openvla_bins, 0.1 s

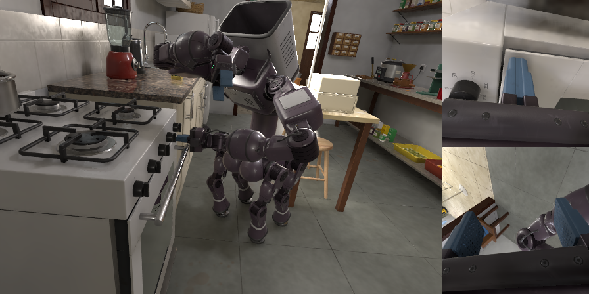R 5 -187 846, 4 97 -26, -24 26 94, 93. L -175 -39 1096, -99 -10 12, -5 93 37, 0. Camera 1168, 9 -92 -38

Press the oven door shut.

128 128 128 128 128 128 251 136 129 128 128 128 128 0
